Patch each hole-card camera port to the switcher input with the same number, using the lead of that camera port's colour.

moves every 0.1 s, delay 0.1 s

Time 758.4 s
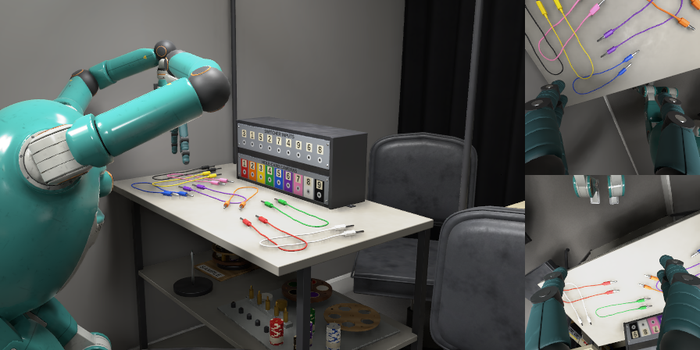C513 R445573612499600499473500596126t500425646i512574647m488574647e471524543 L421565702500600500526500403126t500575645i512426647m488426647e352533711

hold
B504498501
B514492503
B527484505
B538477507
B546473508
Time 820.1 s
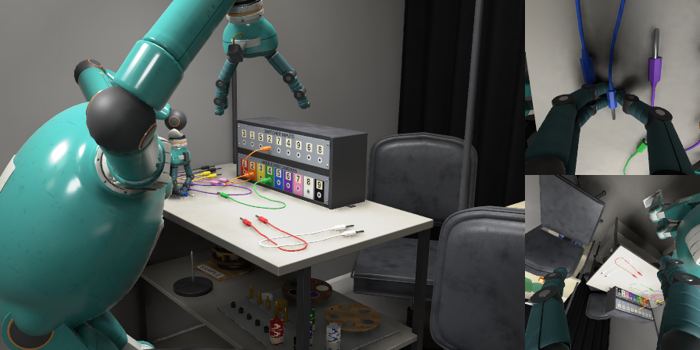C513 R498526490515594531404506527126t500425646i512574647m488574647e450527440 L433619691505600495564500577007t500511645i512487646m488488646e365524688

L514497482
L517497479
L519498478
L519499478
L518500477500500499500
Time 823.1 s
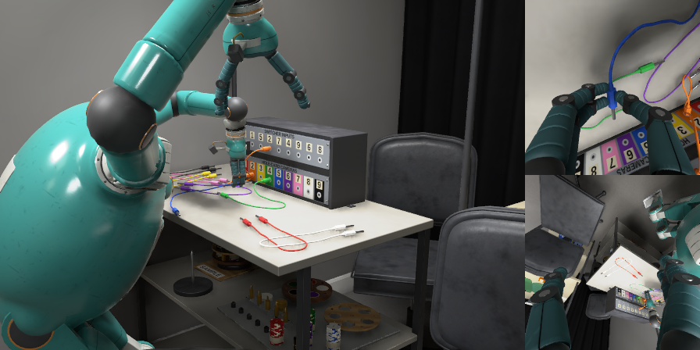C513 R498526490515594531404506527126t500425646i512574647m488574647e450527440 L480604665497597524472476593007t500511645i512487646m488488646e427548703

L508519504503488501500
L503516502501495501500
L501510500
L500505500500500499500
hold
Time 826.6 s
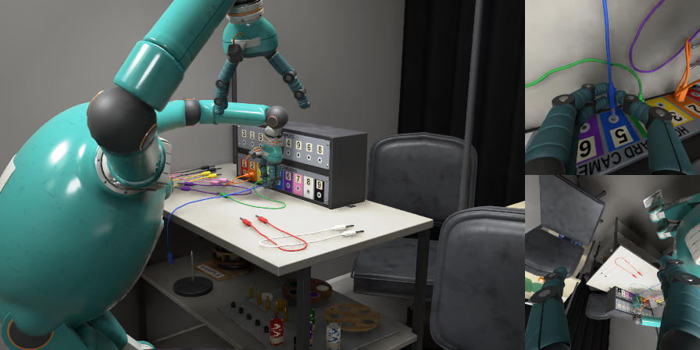C513 R498526490515594531404506527126t500425646i512574647m488574647e450527440 L503612692488595528453470583007t500512645i512487646m488488646e439555699

L503500502
hold
hold
hold
L503500503
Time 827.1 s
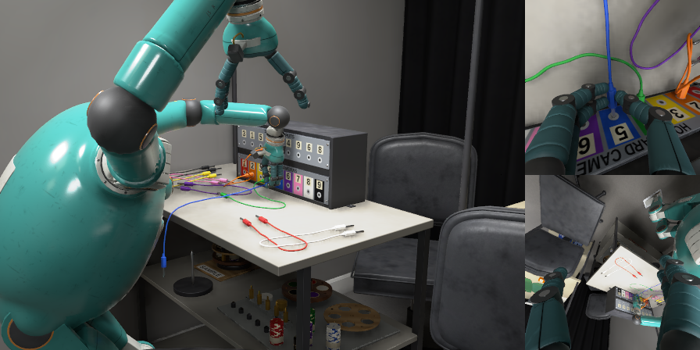C513 R498526490515594531404506527126t500425646i512574647m488574647e450527440 L505612693488595528453470583006t500512645i512487646m488488646e440555698

L507500505
L509500506
L509500507i500518491m500519491
L509500507t500477487i500521489m500522489
L509500507t500474485i500523488m500524488
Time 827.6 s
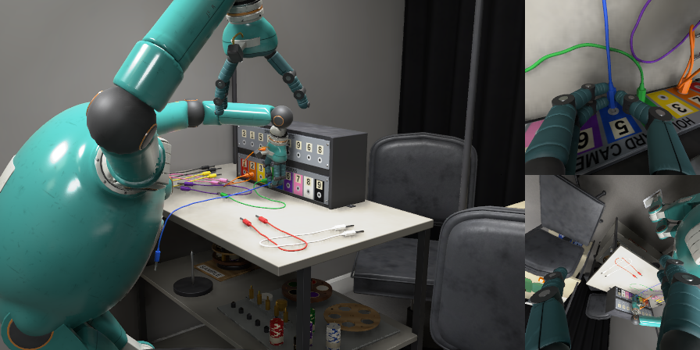C513 R498526489515594531404506527126t500425646i512574647m488574647e450527440 L507612695488595528453470583007t500512645i512487646m488488646e442555697

L509500508t500472484i500524487m500525487
L509500507
L507500505t500473484
L506500505t500471482i500522489m500524488
hold
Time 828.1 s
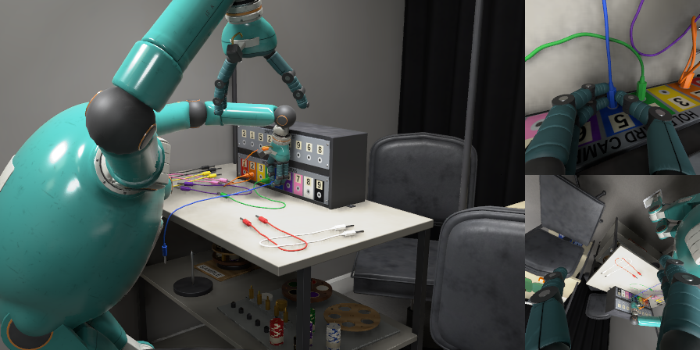C513 R498526489515594531404506527126t500425646i512574647m488574647e450527440 L509612696487595527453470583006t500511645i512488646m488488646e444556696

hold
L502500502
L498500499
L498501499
hold
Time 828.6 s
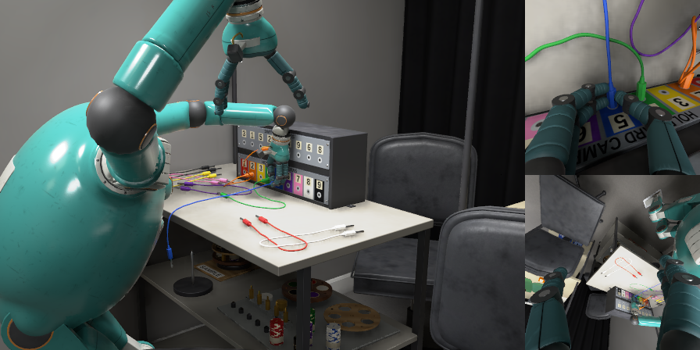C513 R498526490515594531404506527126t500425646i512574647m488574647e450527440 L509612696488595528453470583006t500511645i512488646m488488646e443556697

L499500499
hold
hold
hold
hold
